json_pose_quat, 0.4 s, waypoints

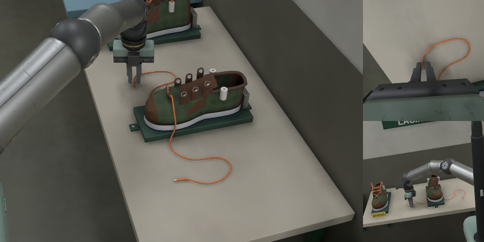R 525 524 22, 1 2 -100, 96 -27 0, 12. Camera 235 -607 932, 27 68 -68, 95 -32 5
{"arm": {"position": [0.525, 0.524, 0.022], "rotation": [0.007, -0.796, -0.606, -0.010], "gripper": 0.012}}

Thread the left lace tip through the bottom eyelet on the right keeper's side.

{"arm": {"position": [0.524, 0.528, 0.012], "rotation": [0.007, -0.779, -0.627, -0.010]}}
